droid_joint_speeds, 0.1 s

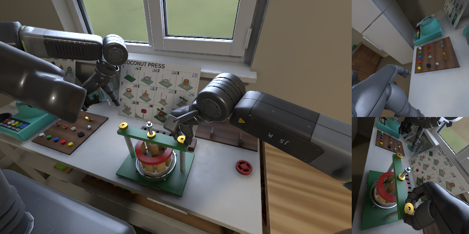R joints 135 56 -96 126 -75 59 -163, 424 -110 929, 0 0 -100, 57 82 0, 22, tips 15 26 124, 23 63 125, 7 64 125, -10 43 56, -22 42 51. L joints 152 23 -129 93 125 -113 168, 470 221 952, 0 0 -100, 48 -88 0, 96, tips 15 10 123, 24 -104 125, 7 -106 126, -10 -40 66, -22 -39 59. Torso joints 127. Base. Camera 112 -221 1288, 71 29 -64, 35 -94 -4

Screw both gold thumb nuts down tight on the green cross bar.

[0.01, -0.01, -0.01, -0.01, -0.05, 0.01, 0.10, 0.93, 0.000, 0.000, 0.000, 0.000, 0.000, 0.000, 0.000, 0.000, 0.000, 0.000, 0.000, 0.000, 0.000, 0.000, 0.000, 0.00, 0.00, 0.00, 0.00, 0.00, 0.00, 0.00, 0.22, 0.000, -0.028, 0.004, 0.000, 0.028, 0.005, 0.000, 0.019, 0.008, 0.000, 0.000, 0.000, 0.000, 0.000, 0.000, 0.000, 0.000, 0.000, 0.00]
